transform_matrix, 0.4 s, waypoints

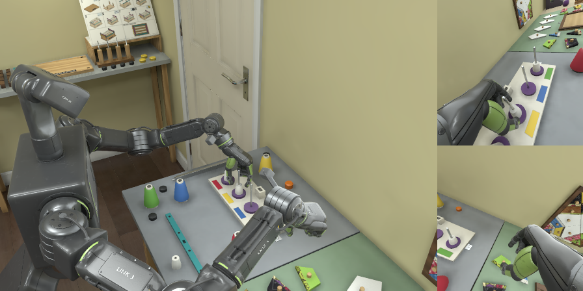R 595 -236 195, -4 30 -95, 99 13 0, 23, tips 15 20 124, 15 73 125, 7 43 74, -10 40 66, -22 39 59. L 560 147 66, -14 -24 -96, -87 50 0, 23, tips 15 -20 124, 15 -73 125, 6 -43 74, -10 -40 66, -21 -40 57. Base. Camera 196 -945 978, 22 81 -55, 96 -28 -3
right matrix: -0.129 0.991 -0.036 0.595 0.943 0.134 0.305 -0.236 0.307 0.005 -0.952 0.195; gripper: 0.023; thumb: 0.015 0.020 0.124; index: 0.015 0.073 0.125; middle: 0.007 0.043 0.074; ring: -0.010 0.040 0.066; little: -0.022 0.039 0.059
left matrix: -0.481 -0.865 -0.142 0.560 -0.832 0.501 -0.239 0.147 0.277 0.003 -0.961 0.066; gripper: 0.023; thumb: 0.015 -0.020 0.124; index: 0.015 -0.073 0.125; middle: 0.006 -0.043 0.074; ring: -0.010 -0.040 0.066; little: -0.021 -0.040 0.057
base: 0.000 0.000 0.000

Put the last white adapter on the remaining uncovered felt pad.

right matrix: -0.129 0.991 -0.036 0.595 0.943 0.134 0.304 -0.236 0.306 0.005 -0.952 0.195; gripper: 0.024; thumb: 0.016 0.020 0.124; little: -0.021 0.039 0.060
left matrix: -0.482 -0.865 -0.140 0.547 -0.831 0.502 -0.239 0.136 0.277 0.001 -0.961 0.134; middle: 0.006 -0.044 0.074; ring: -0.010 -0.040 0.065; little: -0.021 -0.040 0.059
